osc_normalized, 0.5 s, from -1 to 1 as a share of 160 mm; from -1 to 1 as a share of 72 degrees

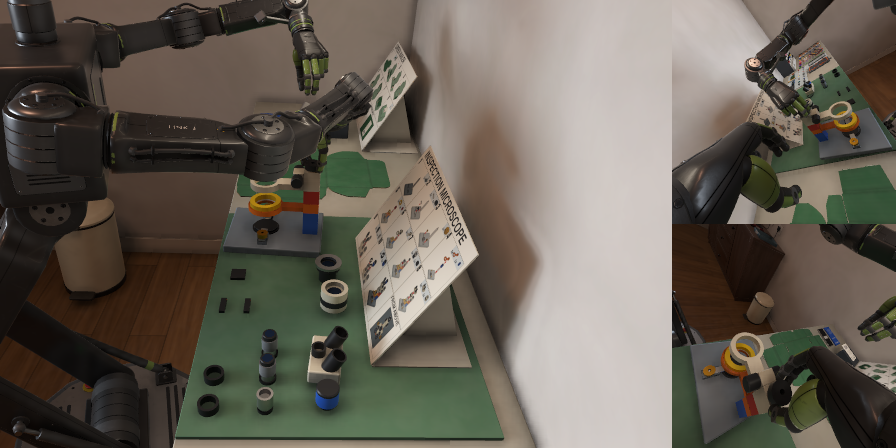R 527 59 216, -1 -1 -100, -35 94 -1, 33, tips 15 20 124, 24 68 126, 7 69 126, -10 40 66, -21 39 59. L 569 292 313, 1 -18 -98, -9 98 -18, 51, tips 15 -14 124, 24 -80 125, 6 -80 125, -10 -41 66, -21 -39 59. Base. Camera 208 -1028 778, 28 79 -54, 95 -30 6

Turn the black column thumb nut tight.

[-0.002, -0.008, -0.007, -0.003, -0.007, -0.610, 0.72, 0.010, 0.134, -0.041, -0.012, -0.065, -0.023, -0.005, -0.068, -0.030, 0.000, 0.000, -0.025, 0.007, 0.001, -0.024, -0.001, -0.002, 0.001, 0.000, 0.000, 0.000, -0.06, 0.000, 0.000, 0.000, 0.000, 0.000, 0.000, 0.000, 0.000, 0.000, 0.000, 0.000, 0.000, 0.000, 0.000, 0.000, 0.000, 0.000, 0.000]
